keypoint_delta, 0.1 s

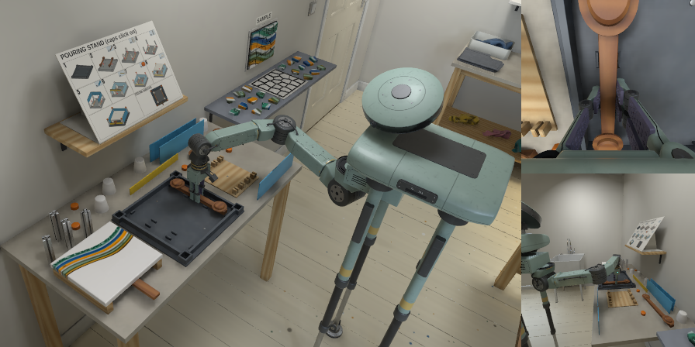R -113 1227 1373, 0 100 0, -54 0 -84, 23. Base. Camera 2085, 7 62 78, 99 -11 0

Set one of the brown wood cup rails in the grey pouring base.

R500507500495500493505500507 B500500500
